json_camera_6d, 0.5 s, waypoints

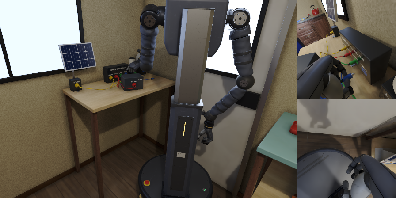R 361 306 1341, -65 74 19, 74 55 39, 10, tips 17 29 106, 17 65 108, 7 43 74, -10 41 66, -22 39 59. L -154 -218 1617, -29 74 60, 78 -17 60, 1, tips 20 -35 105, 19 -56 108, 6 -45 62, -10 -43 56, -22 -42 50. Base. Camera 1319, 3 -92 -40
{"right": {"position": [0.361, 0.306, 1.341], "rotation": [-0.180, -0.394, 0.901, 0.741, 0.548, 0.387], "gripper": 0.010, "thumb": [0.017, 0.029, 0.106], "index": [0.017, 0.065, 0.108], "middle": [0.007, 0.043, 0.074], "ring": [-0.010, 0.041, 0.066], "little": [-0.022, 0.039, 0.059]}, "left": {"position": [-0.154, -0.218, 1.617], "rotation": [-0.546, -0.647, 0.532, 0.784, -0.171, 0.596], "gripper": 0.001, "thumb": [0.020, -0.035, 0.105], "index": [0.019, -0.056, 0.108], "middle": [0.006, -0.045, 0.062], "ring": [-0.010, -0.043, 0.056], "little": [-0.022, -0.042, 0.050]}, "base": [0.000, 0.000, 0.000]}

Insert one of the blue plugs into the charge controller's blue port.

{"right": {"position": [0.361, 0.306, 1.341], "rotation": [-0.180, -0.394, 0.901, 0.741, 0.548, 0.388], "gripper": 0.011, "thumb": [0.016, 0.029, 0.106], "index": [0.017, 0.066, 0.107], "middle": [0.007, 0.043, 0.074], "ring": [-0.010, 0.041, 0.066], "little": [-0.021, 0.038, 0.059]}, "left": {"position": [-0.167, -0.197, 1.632], "rotation": [-0.673, -0.520, 0.526, 0.709, -0.252, 0.658], "gripper": 0.000, "thumb": [0.021, -0.047, 0.098], "index": [0.021, -0.045, 0.101], "middle": [0.006, -0.045, 0.062], "ring": [-0.010, -0.043, 0.056], "little": [-0.022, -0.042, 0.051]}, "base": [0.000, 0.000, 0.000]}
